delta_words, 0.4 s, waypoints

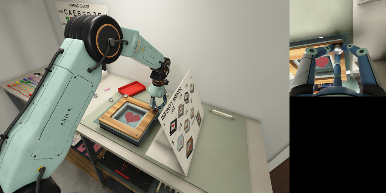R 77 509 574, 1 100 -2, 38 -2 -93, 20, tips 0 -19 145, 16 11 146, -15 8 146. Base. Camera 1445, 2 61 79, 100 -3 0

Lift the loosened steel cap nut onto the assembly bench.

R left 1 up 1 away 1 ccw 52 tipleft 1 close 15t500511495i482487489m518491489 B500501500
